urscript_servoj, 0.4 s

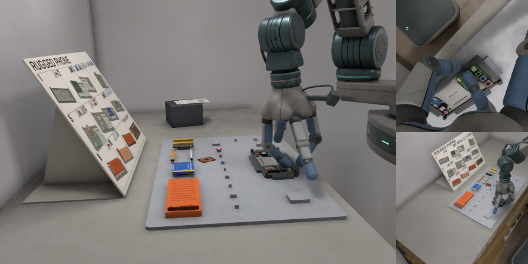R joints 46 -95 27 107 -6 50 47, 394 170 29, -10 -1 -99, 99 11 -10, 10, tips 0 -15 157, 124 0 138, 0 14 156, -124 0 138. Torso joints 533. Camera 524 933 286, 9 -97 -24, -100 -8 -4
servoj([0.7989, -1.6505, 0.4710, 1.8690, -0.1089, 0.8748, 0.8172])
rq_move(239)
set_thumb([0.000, -0.015, 0.157])
set_index([0.124, 0.000, 0.138])
set_middle([0.000, 0.014, 0.156])
set_ring([-0.124, 0.000, 0.138])
set_torso([0.533])

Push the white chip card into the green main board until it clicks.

servoj([0.7973, -1.6467, 0.4576, 1.8682, -0.1145, 0.8927, 0.8202])
rq_move(255)
set_thumb([0.000, -0.009, 0.154])
set_index([0.120, 0.000, 0.142])
set_middle([0.000, 0.006, 0.153])
set_ring([-0.120, 0.000, 0.142])
